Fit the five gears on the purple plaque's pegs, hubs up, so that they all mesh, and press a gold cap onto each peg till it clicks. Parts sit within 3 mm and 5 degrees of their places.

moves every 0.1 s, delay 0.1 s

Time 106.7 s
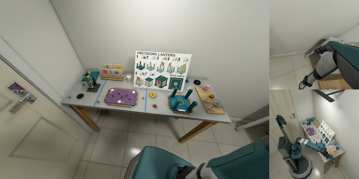C549 R682599318500600499586500551096t515488623i521606624m504606625e582539257 E525549

hold
Rm500498500
Ri498500500m500481499
Ri496500500m500456485
Ri495500500m501444462
Ri496500500m502457456
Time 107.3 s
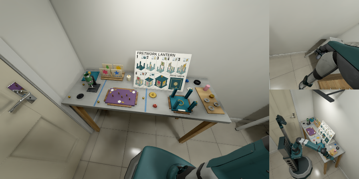C549 R682599318500600499586500551087t515488623i519605624m504575619e582539257 E525549

Rm502480467
hold
Rm501498493
Rm500500495
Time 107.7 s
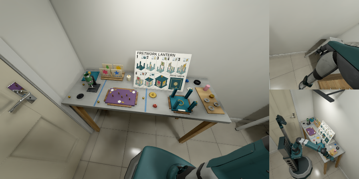C549 R682599318500600499586500551072t515488623i516605624m506544579e582539257 E525549

B503500505
B511500519
B522501538
R500501503 B531502554
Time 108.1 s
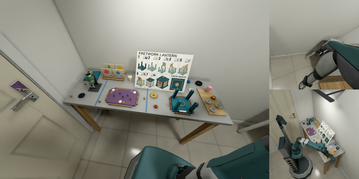C549 R682598319501600500586500550072t515488623i516605624m506544574e582539256 E525549

B537502563
R499500501 B539502565
B536502561
B530501552
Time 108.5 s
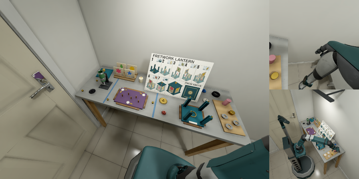C549 R681599319500600499586500551072t515488623i516605624m506544574e581539254 E525549

R500499498 B520501534
B509500516
R501499498
R500499498
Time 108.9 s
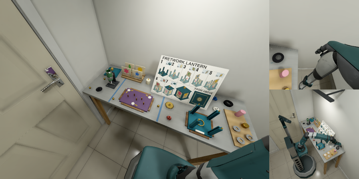C549 R681599318500600499586500551072t515488623i516605624m506544574e582539257 E525549

hold
hold
hold
R496497501t500505501i500491501
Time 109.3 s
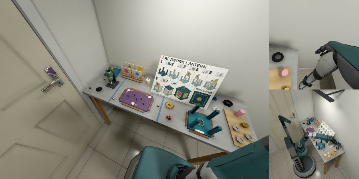C549 R682599318500600499586500551072t515488623i516605624m506544574e582539257 E525549

R492496504500499500500t500512501i500483501
R486497506500498500500t500512501i500484501
R482501508500497500500t500513500i500487500
R480506509500497500500t500512500i500486500
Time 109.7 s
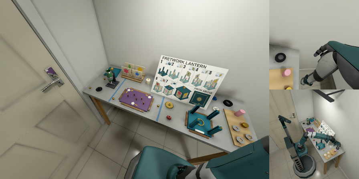C549 R678598320500600499585500552052t515499624i516589625m506544574e580538257 E525549

R479512510500497500500t500513500i500487500
R480515510500497500500t500513500i500488500
R480516510500496500500t500511500i500490500
R480516509500497500500t500510500i500496500
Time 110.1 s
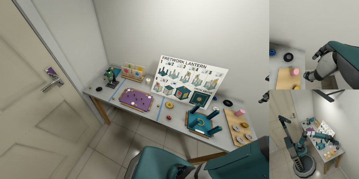C549 R669603324501600500582500557028t515516624i516572625m506544574e574536256 E525549

R480517509500497501500t500509500i500496500
R481518509500497501500t500502499i500495499
R481518509500496500500t501514497i502482496m500500498
R480517509500496500500t500503499i500497499m500499500
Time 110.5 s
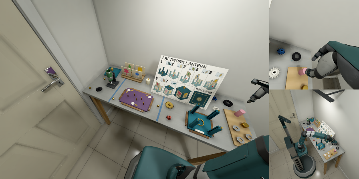C549 R662610327500600500580500560018t515522624i516568625m506544574e572535256 E525549

R480516509500497500500t501517496i501487496m500500498
R481517510500497501500t499497502i498509503m500500501
R481518510500497500500i499508502
R481518509500496500500
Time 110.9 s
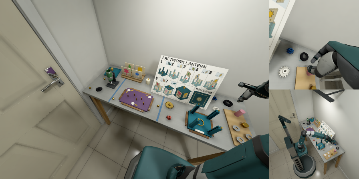C549 R653618331500600500576500564009t515529624i516564625m506543574e570535256 E525549

R481518508500496500500
R483519508500497500500
R485521508500497500500
R488521506
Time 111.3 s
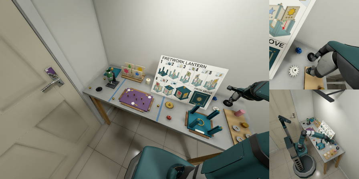C549 R646626334500600500573500568015t515526625i516568625m506544574e569535258 E525549

R491520504500499500500
R494516503500499500500
R495513502
R497509502
